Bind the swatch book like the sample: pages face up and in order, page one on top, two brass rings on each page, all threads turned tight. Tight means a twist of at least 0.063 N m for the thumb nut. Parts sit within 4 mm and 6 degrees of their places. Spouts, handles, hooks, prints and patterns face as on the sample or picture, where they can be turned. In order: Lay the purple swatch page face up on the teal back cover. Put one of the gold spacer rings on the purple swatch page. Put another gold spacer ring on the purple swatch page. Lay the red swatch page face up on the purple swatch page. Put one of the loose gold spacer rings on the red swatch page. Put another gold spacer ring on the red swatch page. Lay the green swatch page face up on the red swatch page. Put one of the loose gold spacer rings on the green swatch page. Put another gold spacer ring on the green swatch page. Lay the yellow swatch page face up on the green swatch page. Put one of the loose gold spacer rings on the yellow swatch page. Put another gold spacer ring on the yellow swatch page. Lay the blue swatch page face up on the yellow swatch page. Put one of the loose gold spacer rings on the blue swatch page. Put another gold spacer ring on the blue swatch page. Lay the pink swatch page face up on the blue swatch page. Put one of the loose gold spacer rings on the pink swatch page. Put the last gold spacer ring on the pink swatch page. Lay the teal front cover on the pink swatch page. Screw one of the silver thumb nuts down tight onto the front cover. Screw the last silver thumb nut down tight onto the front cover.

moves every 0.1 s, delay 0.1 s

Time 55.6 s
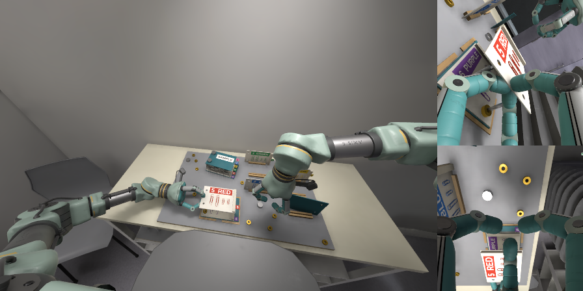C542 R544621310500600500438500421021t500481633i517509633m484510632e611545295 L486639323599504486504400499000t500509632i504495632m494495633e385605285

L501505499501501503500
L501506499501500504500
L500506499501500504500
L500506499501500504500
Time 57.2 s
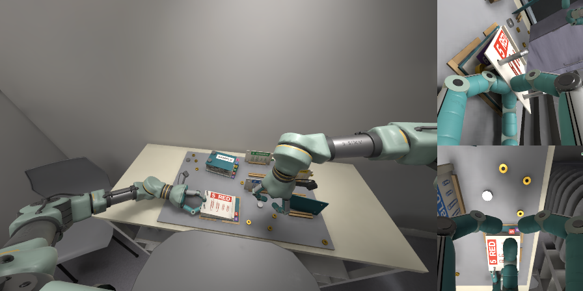C542 R544621310500600500438500421021t500481633i517509633m484510632e611545295 L487648323597521485520402496000t500509632i504495632m494495633e385603287

hold
R495506497 L500498498t500483486i479514477m521513478
R489514495 L500497498t500492494i489507491m511507491
R478530492 Lt500501500i499500500m500500501
R470543489 L499497499t500502500i501499500m499499500
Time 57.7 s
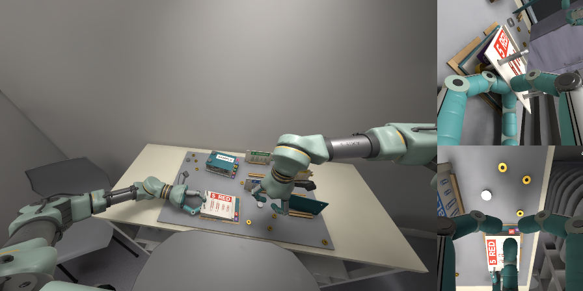C542 R543622310500600500438500421021t500481633i517509633m484510632e609546296 L486648323597521485521402496000t500509632i504495632m494495633e385603287

R466555488e464541524 L497497500t500503500i502498500m498498500
R468559488 L493497501t500504499i503498499m497498499
R477553491 L490496501t500505499i506497499m496498499
R486541493501500500500 L487495501t500503500i506498500
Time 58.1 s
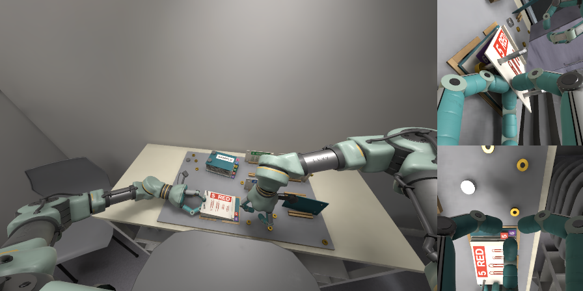C542 R533638307500600499438500421021t500481633i517509633m484510632e600557302 L486647323597521485521402496005t500512633i507494633m491494633e385602287

R494524497 L484491502503500503500i505499500
L482488504506501506500t500503500i505499500m496498500
L485486510512503512500i505499500m495498500
R501500499 L490487516516505517500t500503500
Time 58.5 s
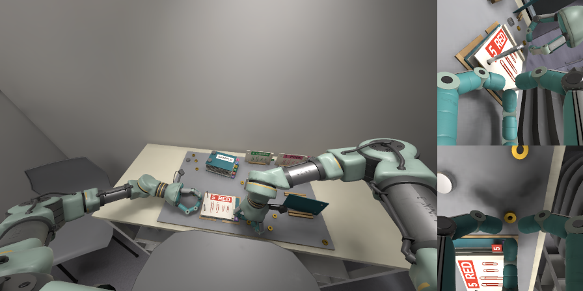C542 R530648305500600500438500421021t500481633i517509633m484510632e596565304 L482646324596522486522403495013t500515632i512492632m488492633e382599286

L494490522519507520500
L497492526521508522500
L497495529521509523500e510468531
L497497531521510523500e514468533
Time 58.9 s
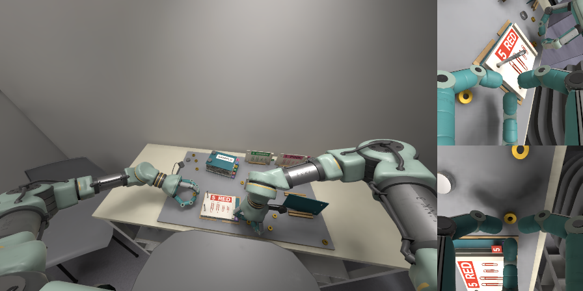C542 R530648305500600500438500421021t500481633i517509633m484510632e596565304 L478643330589544486540412475021t500518632i516491633m484490633e381590291

L497498532520512523500e519470534
L497500533519513524500
L497500533518514524500
L497501534517514524500
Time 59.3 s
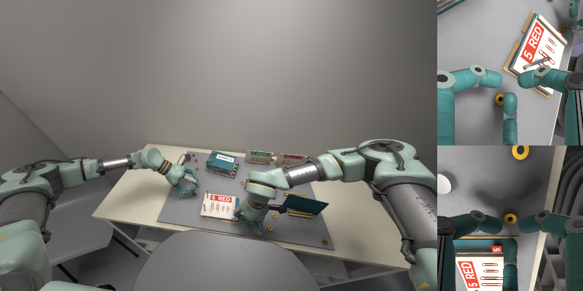C542 R530649305500600500438500421021t500481633i517509633m484510632e596565304 L476644340574567488554431452022t500518632i516491633m484490633e385581301

L497502534516515524500
L497502534515516524500
L497502534514517525500
L497502534513518525500
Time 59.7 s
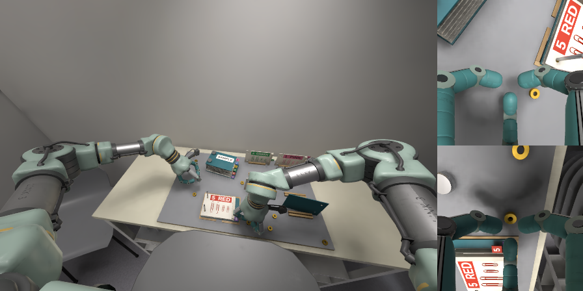C542 R530649305500600500438500421021t500481633i517509633m484510632e596566304 L474646351552585491559456432022t500518632i516491633m484490633e394573311

L497502534511518525500
L498503534510518525500
L498503534509518525500
L498503532508518524500
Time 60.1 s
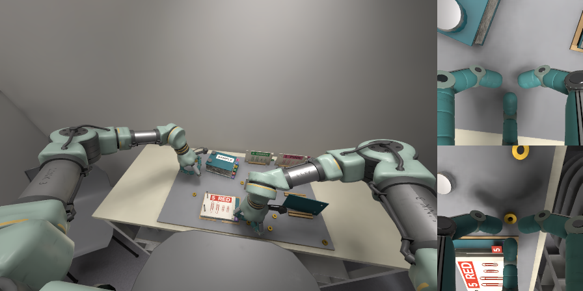C542 R530649305500600500438500421021t500481633i517509633m484510632e596566304 L472647362527596495553481417022t500518632i516491633m484490633e407566320

L498502526506515520500
L498500519504511515500
L499500510502507509500
hold
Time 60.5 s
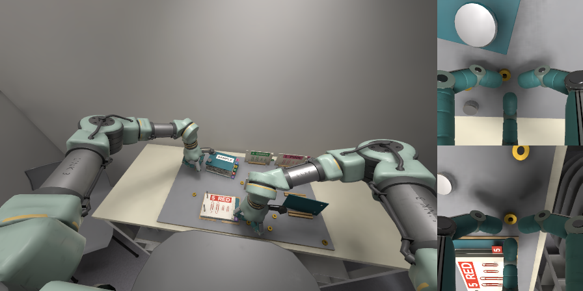C542 R530649305500600500438500421021t500481633i517509633m484510632e595566304 L471649371504600499540498408022t500518632i516491633m484490633e421562326

hold
hold
hold
R500507499
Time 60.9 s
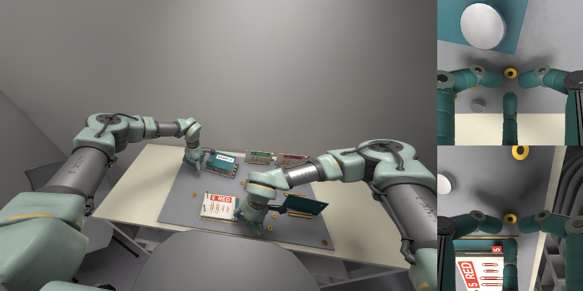C542 R530649305500600500438500421021t500481633i517509633m484510632e595566304 L471649372500600500537500407022t500518632i516491633m484490633e424562327

R500514499
R500519499
R500518499t500504500i496498500m503498500
R500513499
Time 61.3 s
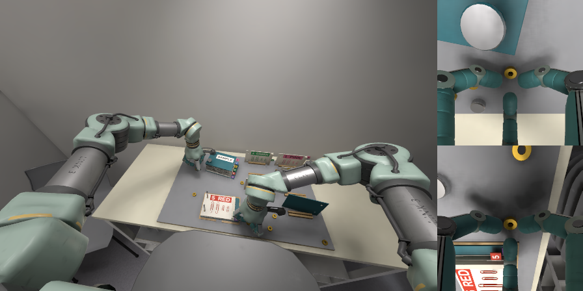C542 R530653305500600500438500421021t500482633i517509633m484510632e595568304 L471649372500600500537500407022t500518632i516491633m484490633e424562327

Rt500504500i496498500m504498500 L500498499
R500503499500500500500t500504500i495498500m504498500
Rt500504500i496498500m504498500
Rt500499500i499500500m500499500
Rt500501498i497498497m503498498
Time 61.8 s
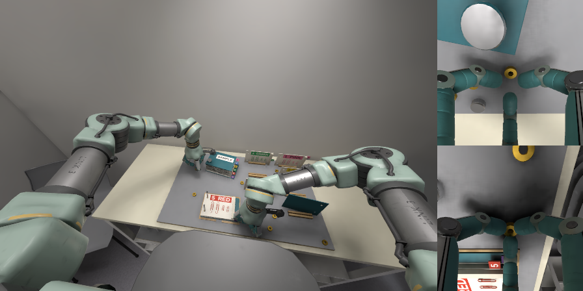C542 R530655305500600500438500421012t500487633i512507633m488508633e595571304 L471649372500600500537500407022t500518632i516491633m484490633e424562327

Rt500502498i495498496m504497497
R500499499t500503498m504498497
R497492501i496498497
R492484504
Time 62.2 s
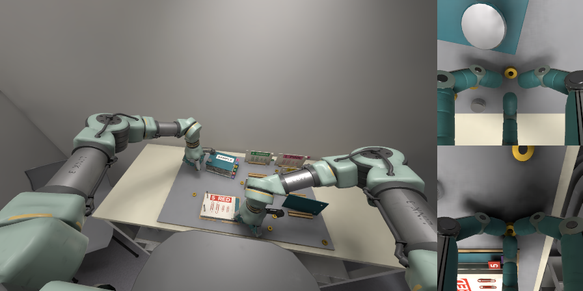C542 R530656305500600500438500421011t500486632i512506632m488507632e595571304 L471649373500600500537500407022t500518632i516491633m484490633e424562327

R478474512i496498497
R464467520t500503498i495497497m504497497
R451465528
R444466532
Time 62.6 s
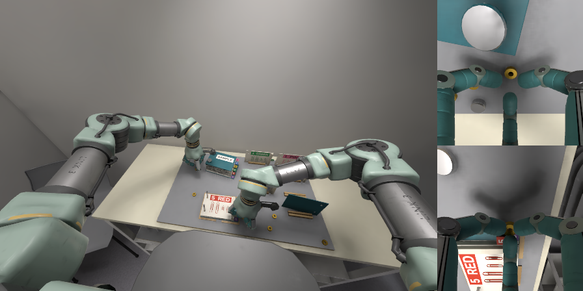C542 R524650308500600500438500421011t500486632i512506632m488507632e590567306 L471649372500600500537500407022t500518632i516491633m484490633e424562327

R440469534
R439471534
R439473534
R441476533
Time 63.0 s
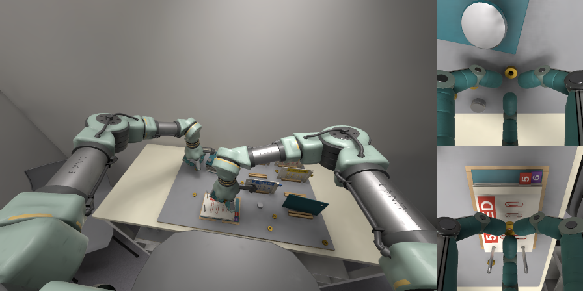C542 R507640319501600500439500421011t500486632i511506632m488507632e574562312 L471649372500600500537500407022t500518632i516491633m484490633e424562326

R451483527
R464490520
R480496511
R491498505
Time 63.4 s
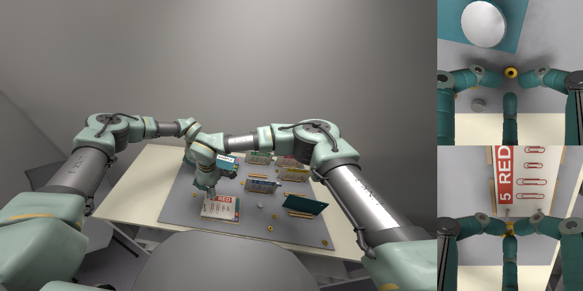C542 R490634328501600499438500421011t500486632i511506632m488507632e557559314 L471649372500600500537500407022t500518632i516491633m484490633e425562326

hold
hold
hold
hold
R500500498
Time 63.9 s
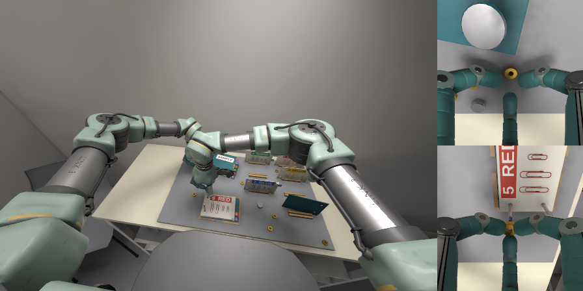C542 R488634330500600500438500421011t500486632i511506632m488507632e554559314 L471649372500600500537500407022t500518632i516491633m484490633e425562326

R501503498
R501505498
R501506498
R501506499
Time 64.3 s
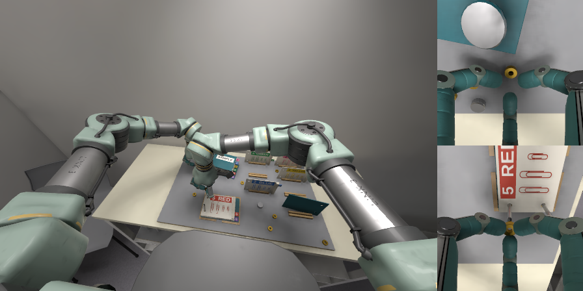C542 R488635329500600500438500421011t500486632i511506632m488507632e554559314 L471649372500600500537500407022t500518632i516491633m484490633e425562326

R501507498
R501507499
R501507498
R501506499
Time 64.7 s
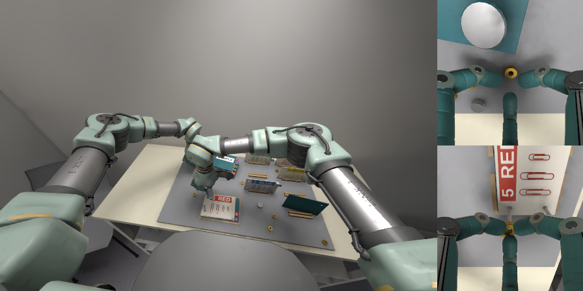C542 R488638329500600500438500421011t500486632i511506632m488507632e554561314 L471649372500600500537500407022t500518632i516491633m484490633e425562326

R500506499
R500506499
R501506499
R501504499
